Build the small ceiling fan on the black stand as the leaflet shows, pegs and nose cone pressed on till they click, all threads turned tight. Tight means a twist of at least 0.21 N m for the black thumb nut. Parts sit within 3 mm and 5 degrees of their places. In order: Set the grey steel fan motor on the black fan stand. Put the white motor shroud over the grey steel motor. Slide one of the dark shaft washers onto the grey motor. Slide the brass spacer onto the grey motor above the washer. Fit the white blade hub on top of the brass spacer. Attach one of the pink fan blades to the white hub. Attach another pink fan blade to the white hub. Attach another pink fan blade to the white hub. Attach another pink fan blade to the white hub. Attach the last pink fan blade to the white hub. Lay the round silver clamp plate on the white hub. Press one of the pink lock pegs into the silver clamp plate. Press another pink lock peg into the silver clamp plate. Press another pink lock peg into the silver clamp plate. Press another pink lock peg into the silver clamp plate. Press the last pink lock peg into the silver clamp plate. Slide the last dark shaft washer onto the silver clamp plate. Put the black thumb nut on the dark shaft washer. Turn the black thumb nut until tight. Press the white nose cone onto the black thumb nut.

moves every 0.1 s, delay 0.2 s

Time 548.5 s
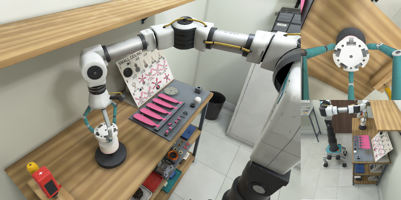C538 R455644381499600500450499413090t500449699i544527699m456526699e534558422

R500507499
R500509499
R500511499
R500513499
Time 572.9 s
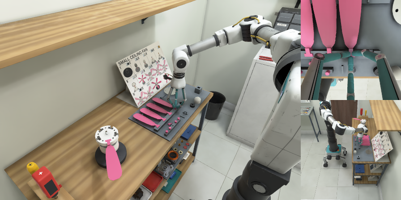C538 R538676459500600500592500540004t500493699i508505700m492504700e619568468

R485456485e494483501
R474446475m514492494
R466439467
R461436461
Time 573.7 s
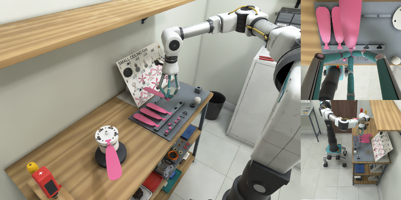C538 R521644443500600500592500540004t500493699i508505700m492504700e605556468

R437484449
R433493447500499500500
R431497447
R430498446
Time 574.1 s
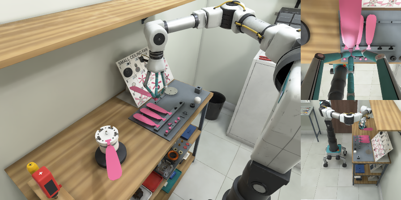C538 R505636430501600500591499541004t500493699i508505700m492504700e589552464

R430499446
R431499446
R431499446499499501500e436505451
R431499446
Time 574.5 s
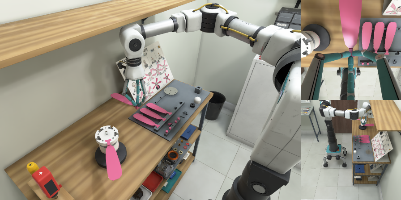C538 R483636413501600500591499541004t500493699i508505700m492504700e565552453

R431499447
R435501450t500512496i484490493m516491493
R442504454t500513495i482489492m517490492
R459511467t500514494i480488491m519489491
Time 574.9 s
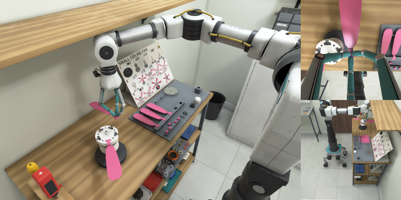C538 R458636394501600498591500542004t500493699i508505700m492504700e539555430

R476517480
R490515492t500512495i483490492m517491492
R497509497t500510496i485491493m514492494
hold
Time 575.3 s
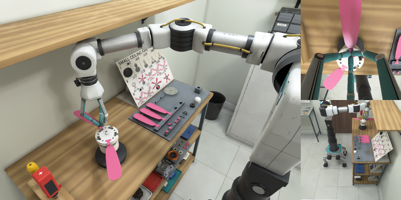C538 R448640386501600499591500542004t500493699i508505700m492504700e531558418

Ri485491494
hold
hold
hold
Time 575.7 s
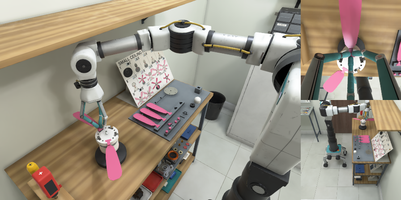C538 R447642386500600499591500542004t500493699i508505700m492504700e531559418

hold
R500499498502500500500
R500500496506499499500
R500501496508499498500
R500502496
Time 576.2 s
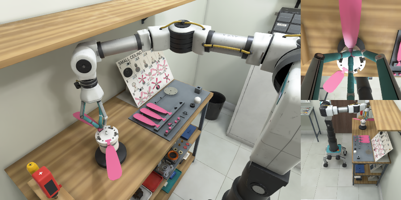C538 R447642386500600500591500542004t500493699i508505700m492504700e531559417

R500503498
R500503499
R501504499
R501505499
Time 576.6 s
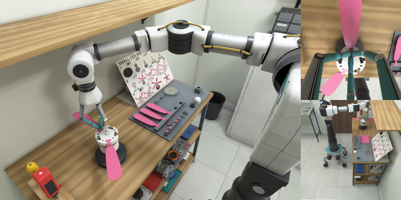C538 R447643386502600506591496542004t500493699i508505700m492504700e529559414

R501506499
R500507499
R500507499
R500505499
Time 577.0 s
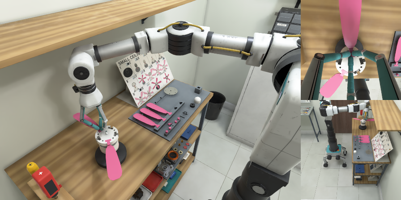C538 R447645386502600506591496542004t500493699i508505700m492504700e529560413

hold
hold
hold
hold
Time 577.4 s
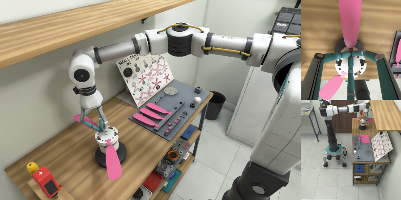C538 R447646386502600506591496542004t500493699i508505700m492504700e529561413

hold
R501500499
hold
hold
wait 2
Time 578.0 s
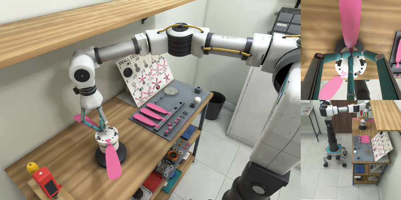C538 R447646386502600506591496542004t500493699i508505700m492504700e529561413

Rt500509497i487493494m512494495
R500499499500499500500t500502498i494497496m505497497
Rt500495500i502501499m498502499
R501498499500500500500t500493501i505503500m495504500
R502490499t500493501i506504500
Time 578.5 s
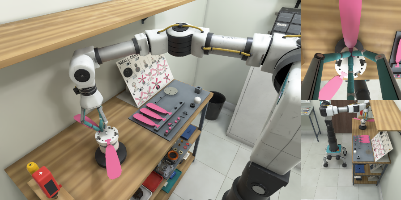C538 R447647386502600506590496542004t500492699i508505700m492504700e529561413

R506483502i504502500
R521481511t500499500i501500500
R539485523500501500500
R556491534499501500500
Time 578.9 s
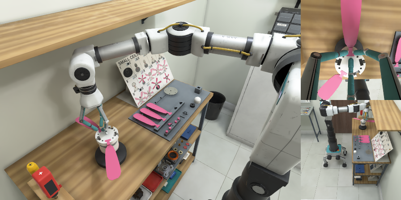C538 R448645386502600506590496542017t500485699i513508699m487507699e529560414

R567495541
R573497544498501500500
R575498545
R576499545498500500500
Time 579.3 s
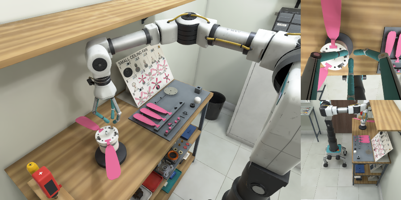C538 R462641396501600505591497542017t500485700i513507699m487508699e540555431

R575500544498500500500
R571506545e572499544
R568515545499501499500e570502537
R563527546499501499500e566508530
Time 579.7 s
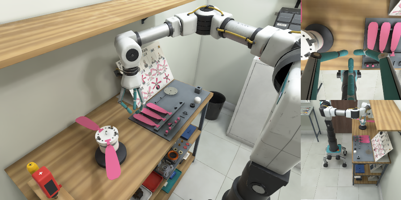C538 R488641413500600503591499541017t500485700i513507699m487508699e568553455

R558537546498501499500
R556543547
R554546547
R552548543499500500500
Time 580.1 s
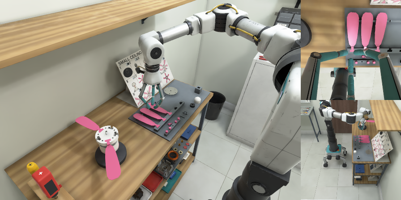C538 R505648426500600502591499541017t500485700i513507699m487508699e583555463

R547547538
R538541529
R528532520
R516519511
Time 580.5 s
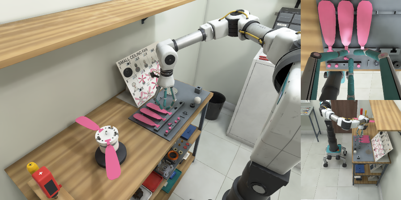C538 R522663441500600500591500541017t500485700i513507699m487508699e602562468

R508510504
hold
R501500499
hold
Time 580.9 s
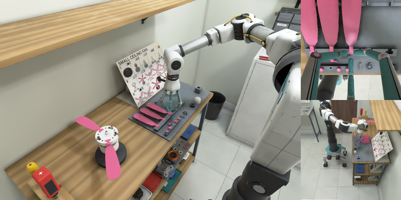C538 R529672447500600500591500541017t500485700i513507699m487508699e608566468

hold
R500504498500501500500e500499500
R500509498
R499514498
R500515499500501500500
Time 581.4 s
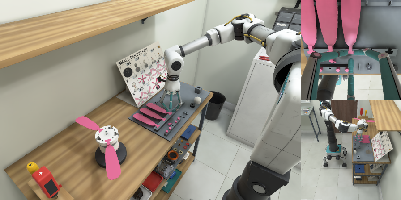C538 R529672447500600500591500540017t500485700i513507699m487508699e608566468

R500511499
hold
hold
hold
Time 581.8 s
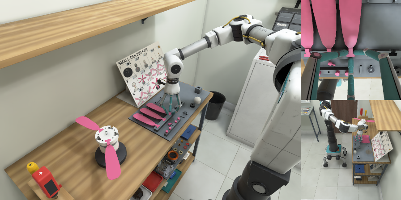C538 R529677447500600500592500539017t500485700i513507699m487508699e607567468

Rt500502500i499500500m501499500
Rt500505500i496498500m504497500
Rt500505500
Rt500505500i496498500m504498500
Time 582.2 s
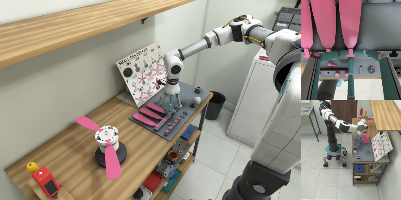C538 R529677447500600500592500539016t500486700i513507699m488507699e607568468

Rt500505500i496498500m504498500
Rt500501500i496498500m500500499
Rt500504498i495497498m505497498
Rt500509497i489494496m511493496
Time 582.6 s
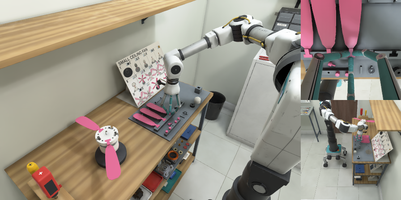C538 R529677447500600500592500539007t500491700i509505700m491505700e607568468

Rt500510497i488493495m512493496
Rt500510497i487493495m513493496
Rt500511496i486492494m514492495
Rt500512495i484491493m515491494
Rt500513495i483490492m517490493
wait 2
R501496498
R501491498
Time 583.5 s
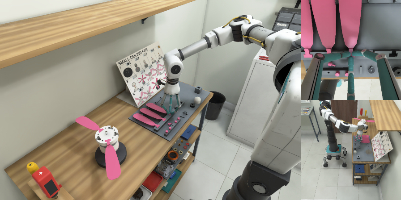C538 R529677447500600500592500539004t500492699i508505700m492505699e607567468

R500484498500501500500
R499476497500503500500
R495464495500510500500
R491451491500519500500
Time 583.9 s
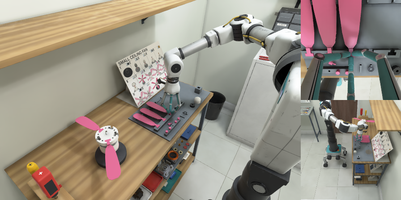C538 R529675447500600500592500539004t500493699i508505700m492505699e607567468

R485438486500532500500
R481429481500543500500e490471499
R476426477500550500500
R472429473500553500500
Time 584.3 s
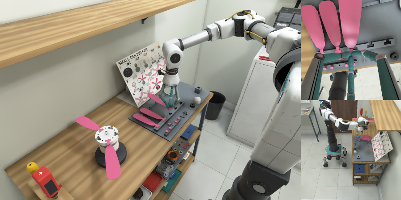C538 R526660444500600499599500517004t500493699i508505700m492505699e608562468

R465446464500554500500
R457465455500554500500
R449482446500554500500e437489484
R444492440500554500500e431492479
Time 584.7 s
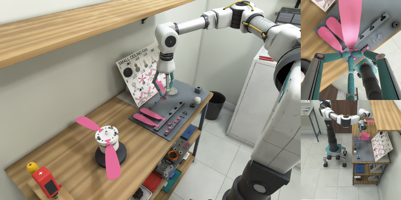C538 R516639435499600500592501461004t500493699i508505700m492505699e601553467

R442497438500554500500e428494473
R441498437500554501500
R441499438500555501500
R441499438500555501500
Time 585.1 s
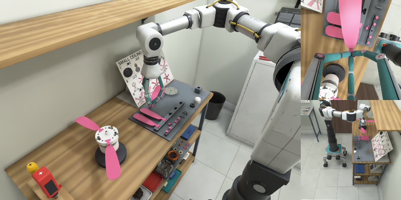C538 R497636414500600500549501413004t500493699i508505700m492505699e573549458

R442499437500555501500
R443500437500554501500
R446501441500551502500
R451504447500546502500
